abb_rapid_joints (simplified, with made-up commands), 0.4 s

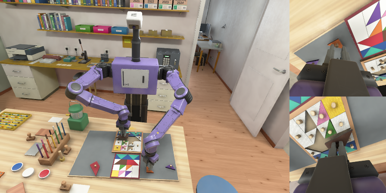R joints 86 28 56 122 -94 -73 136, 306 -70 67, 0 0 -100, -25 -97 0, 10. L joints 87 17 55 68 -60 -65 25, 559 120 53, 0 0 -100, -66 -75 1, 23. Torso joints 804. Base. Camera 1161 67 907, -86 1 -51, -1 100 4
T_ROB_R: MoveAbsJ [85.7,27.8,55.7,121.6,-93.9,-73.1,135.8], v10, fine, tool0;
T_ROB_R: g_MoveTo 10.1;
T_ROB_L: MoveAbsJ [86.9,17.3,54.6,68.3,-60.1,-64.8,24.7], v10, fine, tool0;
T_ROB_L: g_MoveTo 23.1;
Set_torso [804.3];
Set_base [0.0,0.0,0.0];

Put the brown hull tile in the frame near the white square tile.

T_ROB_R: MoveAbsJ [85.3,26.9,56.1,120.8,-93.8,-73.2,139.5], v20, fine, tool0;
T_ROB_R: g_MoveTo 7.9;
T_ROB_L: MoveAbsJ [86.2,16.9,54.6,66.9,-60.4,-64.6,23.0], v20, fine, tool0;
